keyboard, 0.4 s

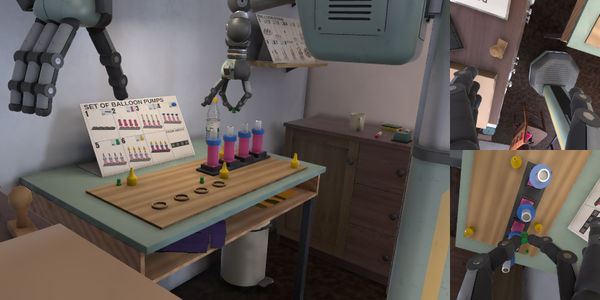R 38 195 1253, 0 100 -1, -97 0 26, 7, tips 0 -13 144, 23 92 138, 0 11 146, -23 91 138. L -185 75 519, 0 100 0, 47 0 88, 126, tips 0 76 145, 23 -74 147, 0 -74 147, -23 -74 147. Base. Camera 398, 1 26 96, 100 -5 0

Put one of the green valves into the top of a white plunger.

R> d37 f23 w40 x7
